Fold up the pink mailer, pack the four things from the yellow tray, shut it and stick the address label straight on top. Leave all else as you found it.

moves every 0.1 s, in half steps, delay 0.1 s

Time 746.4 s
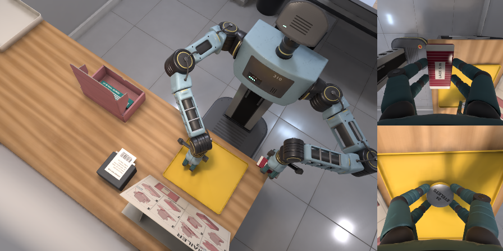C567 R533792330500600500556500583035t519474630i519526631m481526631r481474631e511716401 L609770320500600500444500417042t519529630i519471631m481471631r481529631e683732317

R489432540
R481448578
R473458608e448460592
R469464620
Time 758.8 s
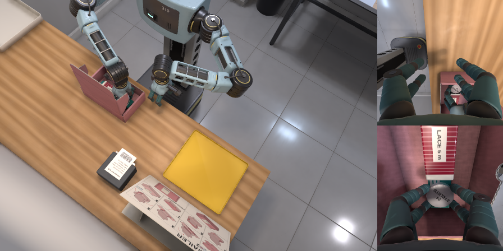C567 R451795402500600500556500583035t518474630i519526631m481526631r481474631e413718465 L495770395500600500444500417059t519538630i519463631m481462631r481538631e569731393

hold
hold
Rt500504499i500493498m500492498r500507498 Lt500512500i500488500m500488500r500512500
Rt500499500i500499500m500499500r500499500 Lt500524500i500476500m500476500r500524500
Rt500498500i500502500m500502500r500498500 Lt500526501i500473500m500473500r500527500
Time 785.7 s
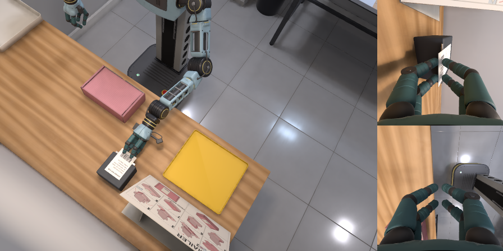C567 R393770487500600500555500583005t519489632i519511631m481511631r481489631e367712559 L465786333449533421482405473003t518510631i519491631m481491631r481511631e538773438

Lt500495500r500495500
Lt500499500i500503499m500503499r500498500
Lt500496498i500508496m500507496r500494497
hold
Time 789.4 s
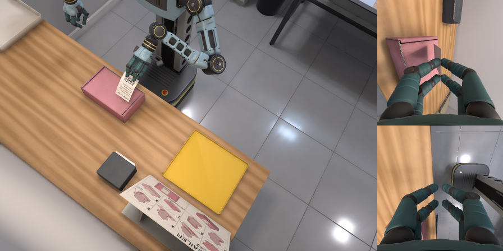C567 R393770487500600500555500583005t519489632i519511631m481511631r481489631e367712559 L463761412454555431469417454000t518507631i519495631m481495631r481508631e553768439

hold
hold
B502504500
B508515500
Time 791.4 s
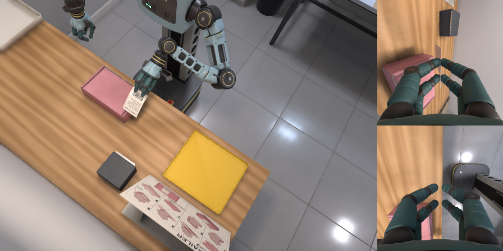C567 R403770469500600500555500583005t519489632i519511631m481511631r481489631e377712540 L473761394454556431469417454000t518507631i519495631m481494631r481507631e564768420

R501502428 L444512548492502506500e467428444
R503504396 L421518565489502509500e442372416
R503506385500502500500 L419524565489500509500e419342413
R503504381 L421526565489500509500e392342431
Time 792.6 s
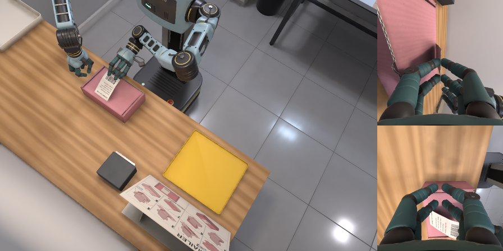C567 R409772421501600502556498583005t519489632i519511631m481511631r481489631e394711495 L441774418447535423480406471000t518507631i519495631m481494631r481507631e517727408

R553508457 L504518505514500492500e497476503
R554510455 L502514506515500489500e501474502
R567510443 L502512504519500488500e508474499
R573520438 L503510503519500488500e512480497
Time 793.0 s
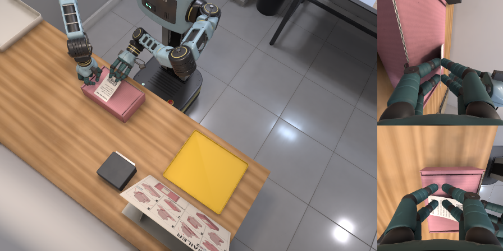C567 R418774412500600501557499582005t519489632i519511631m481511631r481489631e401713487 L441779419448541425477409466000t518507631i519495631m481494631r481507631e514722409

R567536447 L503506501
R548546466
R526544484
R509532496
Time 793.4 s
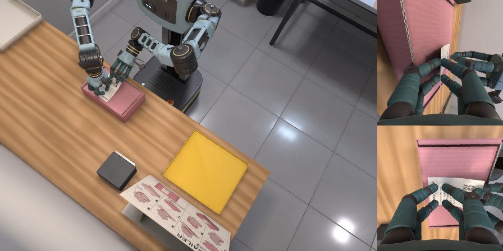C567 R429779403500600501557499582005t519489632i519511631m481511631r481489631e413717478 L442780419451549428472413459000t518507631i519495631m481494631r481507631e516720409

R503526501
R501518502
hold
Rt500499500 L501500502
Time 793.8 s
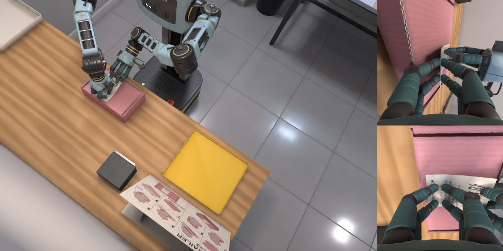C567 R430783402500600500557500582005t519490631i519511631m481511631r481489631e414720477 L441780419451550428472413459000t518507631i519495631m481494631r481507631e516720409

R501512502
Rt500498500
hold
Rt500498501 Lm500505498
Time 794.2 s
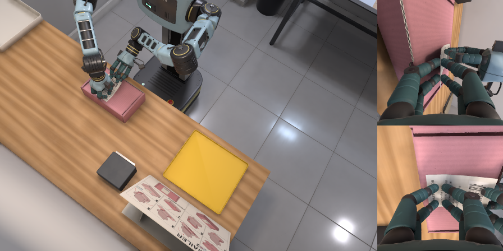C567 R430783402500600500557500582004t519490630i519511631m481511631r481490630e414720477 L441780419451550428472413459000t518507631i519495631m481494631r481507631e516720409

Rt500498501i500501500r500499501
hold
Rt500497501 L502500499
hold
Rt500497502r500498502
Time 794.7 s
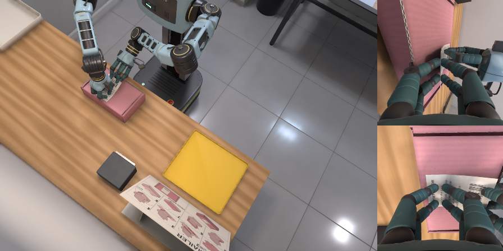C567 R430783402500600500557500582005t519490630i519511631m481511631r481490630e414720477 L441780419451550428472413459000t518507631i519495631m481494631r481507631e516720409

hold
hold
Rt500496502 Lt500498499i500503499m500503499r500497499
Lt500499500i500501500m500501500r500499500
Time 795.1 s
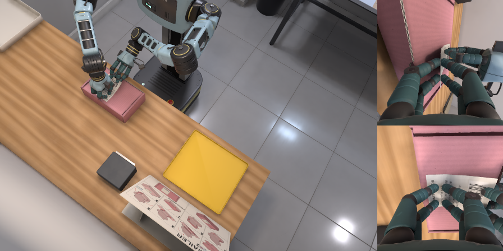C567 R430783402500600500557501582005t519490631i519511631m481511631r481490631e414720477 L442780419451550428472413459000t518507631i519495631m481494631r481508631e516720409

Rr500497502 Lt500502500i500498500m500498500r500502500
Rt500495502 Lt500504500i500496500m500496500r500504500
Lt500507500i500492500m500491500r500507500
Lt500505500i500491499m500492499r500505500
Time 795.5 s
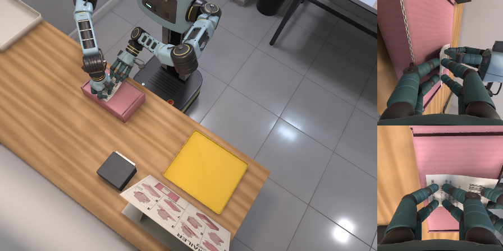C567 R430783402500600499557501582005t519490631i519511631m481511631r481490631e414720477 L442780419451550428472413459001t518510631i519492631m481492632r481510631e516720409

Li500492499m500495499r500503500
Rt500495502 Li500494499
Rt500494502r500496502
hold
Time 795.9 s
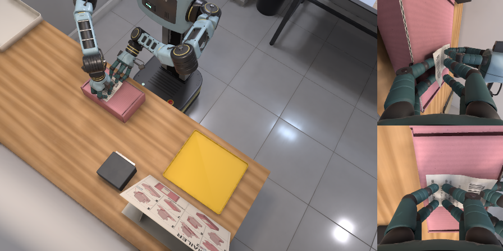C567 R430783402500600499557501582005t519490631i519511631m481511631r481490631e414720477 L441780419451550428472413459014t518514631i519483631m481485631r481514631e516720409

L503498503i500500499
L505498507i500501500m500501500
Rt500494502 L508498509i500502500
Rt500493502 L509498511i500503500
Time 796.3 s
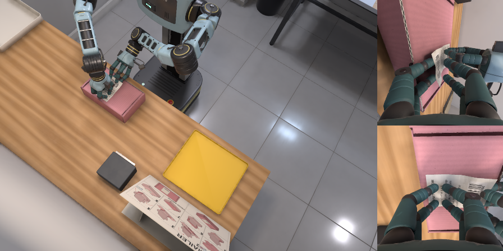C567 R430783402500600500557500582005t519490631i519511631m481511631r481490631e414720477 L442780419451549428472413459015t518514631i519482631m481485631r481514631e516720409

Rr500495502 L510496513i500503500
L511496515
Rt500493502 L512496517i500503499
Rr500494502 L512496517
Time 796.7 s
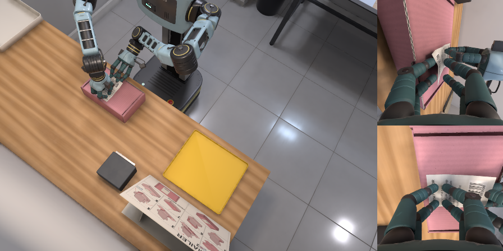C567 R430783402500600500557500582006t519489631i519511631m481511631r481490631e414720477 L442780421450549429472413459013t518514631i519484632m481486631r481514631e516720409

L512496517i500503498
Rr500493502 L511496515
L510496513i500501499
L507498510i500499500
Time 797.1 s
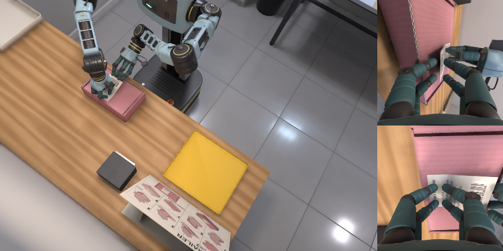C567 R430783403500600500557500582007t519488631i519511631m481511631r481490631e414720477 L445779423451549428472413459010t518514631i519487630m481486631r481514631e515720409

Rr500494502 L513490520508500494500
L527472543523500483500
R499506503 L543462545533500475500
R499492503r500493502 L553466521535500474500
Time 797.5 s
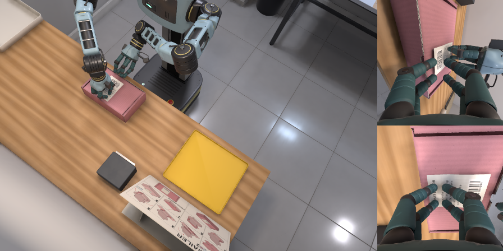C567 R430783402500600500557500582007t519488631i519511631m481511631r481489631e414720477 L447777428453556432468417453011t518514631i519486631m481486631r481514631e516719409

R506484515t500496502 L556478489530500478500
R526484539t500497502r500495502 L556486469527500482500e598484479
R536492554t500503500r500502500 L567486458527498482500
R530504548t500505499r500505499 L585482446533498475500
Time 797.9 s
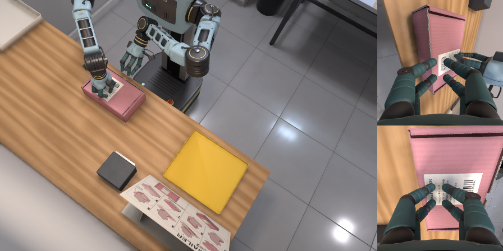C567 R432782405500600500557500582012t519484633i519511631m481511631r481483633e412718478 L456774426461573444459431440011t518514631i519486631m481486631r481514631e528717406

R515512529t500505498 L591480439536500473500
R505520511 L586484441535500476500
R503518501r500502499 L572486449531500480500
R501512502 L562488456525498483500
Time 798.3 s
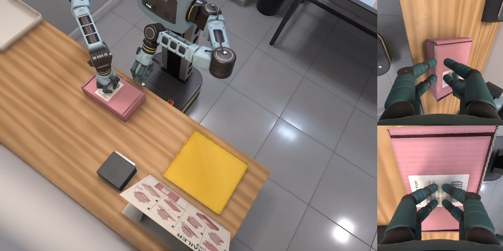C567 R435783410500600500557500582006t519489631i519511631m481511631r481488631e408716481 L471771417472587459451450429012t518514631i519486631m481486631r481514631e551716405

R500504504 L555490465524500481500
R502490504 L550494474524500481500
R509482516 L547496482526500480500
R527482543 L545498489527498482500
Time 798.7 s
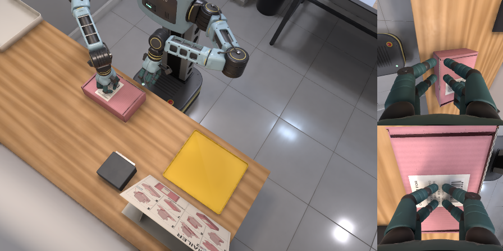C567 R435783410500600500557500582006t519489631i519511631m481511631r481489631e408716481 L480770412481594472447466423012t518514631i519486631m481486631r481514631e564718408

R536492558 L543496493527498482500
R530504548 L539498494523498483500
R516514526 L533498495519500483500
R504520509 L530500494518500486500
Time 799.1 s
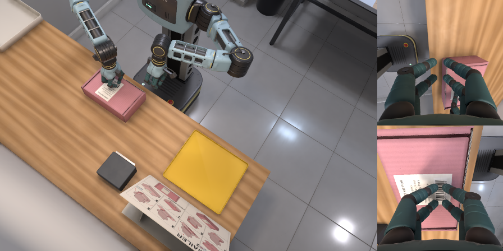C567 R440782417500600500557501582006t519489631i519511631m481511631r481489631e405713484 L488770411490599486445483418012t518514631i519486631m481486631r481514631e568719409

R501518502 L530500494518500486500e506496504
L530500494518498486500
R500508504 L525498498515500489500
L516498497509500492500
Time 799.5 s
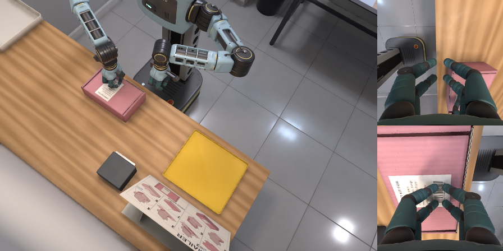C567 R440784417500600500557500582006t519489631i519511631m481511631r481489631e405714484 L493770410498600497444496417012t518514631i519486631m481486631r481514631e570719410

hold
hold
Rt500499501
Rr500499501
hold
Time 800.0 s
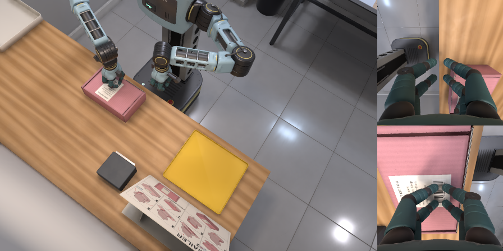C567 R440784417500600500557500582006t519490631i519511631m481511631r481489631e405714484 L494770409500600500444500417012t518514631i519486631m481486631r481514631e570719410

hold
L497498503
Rt500498501
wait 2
R500480504t500493501i500505500m500505500r500494501 Lt500505500i500494500m500494500r500505500
R494454507t500479500i500516500m500516500r500479501 Lt500517500i500483500m500483500r500517500
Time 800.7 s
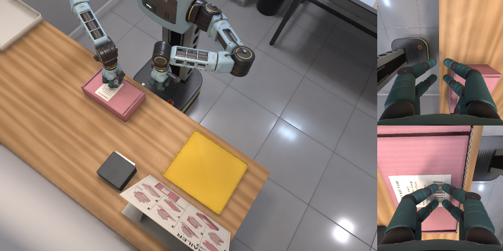C567 R440784417500600500557500582006t519489631i519511631m481511631r481489631e405714484 L494770410500600500444500417012t518514631i519486631m481486631r481514631e570719410

R470434517t500473499i500521500m500521500r500473500 Lt500516500r500516500
R443430535t500483499r500482499 Li500488500
R418436548t500494500r500492499
R408438555t500501500
